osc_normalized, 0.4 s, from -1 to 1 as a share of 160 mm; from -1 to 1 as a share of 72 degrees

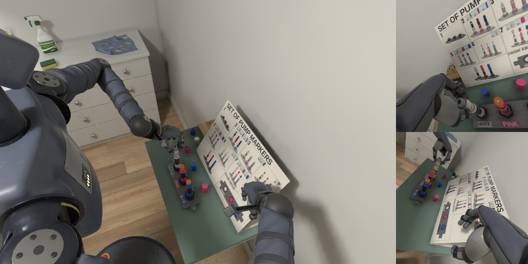R 519 -156 203, 0 0 -100, 34 94 0, 45, tips 15 16 124, 23 77 125, 6 77 125, -10 40 66, -22 40 60. L 406 203 145, 4 -4 -100, -95 -31 -2, 17, tips 15 -28 124, 25 -58 126, 6 -62 125, -10 -42 56, -22 -42 51. Camera 243 -423 929, 26 63 -73, 91 -41 -3

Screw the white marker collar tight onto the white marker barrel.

[0.000, 0.000, 0.000, 0.000, 0.000, 0.000, 0.05, 0.000, 0.000, 0.000, 0.000, 0.000, 0.000, 0.000, 0.000, 0.000, 0.000, 0.000, 0.000, 0.000, 0.000, 0.000, 0.004, -0.001, -0.055, 0.000, 0.000, 0.000, 0.94, 0.000, 0.000, 0.000, 0.000, 0.000, 0.000, 0.000, 0.000, 0.000, 0.000, 0.000, 0.000, 0.000, 0.000, 0.000]
